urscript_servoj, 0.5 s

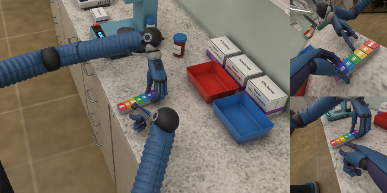R joints 71 28 -47 94 -80 88 -153, 691 -16 21, -66 29 -69, 59 76 -25, 0, tips 33 101 116, 27 161 111, 6 31 67, -8 29 61. L joints 83 29 -54 73 101 -91 -39, 852 131 21, -17 -3 -98, -9 100 -2, 43, tips 15 -13 145, 23 -71 142, 6 -70 142, -11 -69 138. Torso joints 236. Camera 432 -822 978, 28 68 -68, 93 -37 1
servoj([1.2436, 0.4912, -0.8216, 1.6373, -1.4005, 1.5355, -2.6730]) # right
rq_move(255) # right
set_thumb([0.033, 0.101, 0.116]) # right
set_index([0.027, 0.161, 0.111]) # right
set_middle([0.006, 0.031, 0.067]) # right
set_ring([-0.008, 0.029, 0.061]) # right
servoj([1.4562, 0.4998, -0.9500, 1.2670, 1.7686, -1.5843, -0.6894]) # left
rq_move(160) # left
set_thumb([0.015, -0.013, 0.145]) # left
set_index([0.023, -0.071, 0.142]) # left
set_middle([0.006, -0.070, 0.142]) # left
set_ring([-0.011, -0.069, 0.138]) # left
set_torso([0.236])

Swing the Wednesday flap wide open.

servoj([1.2508, 0.4751, -0.8319, 1.6407, -1.4132, 1.5287, -2.6491]) # right
set_index([0.028, 0.162, 0.109]) # right
servoj([1.4550, 0.4992, -0.9509, 1.2663, 1.7692, -1.5854, -0.6909]) # left
rq_move(193) # left
set_thumb([0.015, -0.042, 0.145]) # left
set_index([0.021, -0.054, 0.138]) # left
set_middle([0.006, -0.060, 0.139]) # left
set_ring([-0.010, -0.064, 0.136]) # left
